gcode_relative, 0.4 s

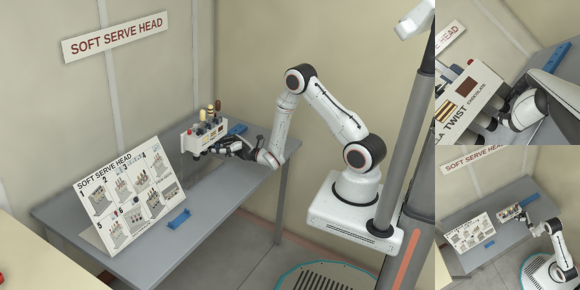R 720 -68 125, 81 57 -12, 57 -82 -1, 17, tips 23 40 177, 22 91 178, 10 64 89, -14 60 80, -31 60 72. Base. Camera -67 1296 1128, 41 -74 -53, -87 -50 1

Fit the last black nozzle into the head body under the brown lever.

G91 G1 X0.0 Y0.0 Z0.0 A0.0 B0.0 C0.0 S22.7
M100 (thumb) -0.8 -4.1 -0.9
M100 (index) -1.0 4.8 0.0
M100 (middle) -0.4 -1.6 7.1
M100 (ring) 0.8 -3.5 6.4
M100 (little) -0.3 -1.8 6.4
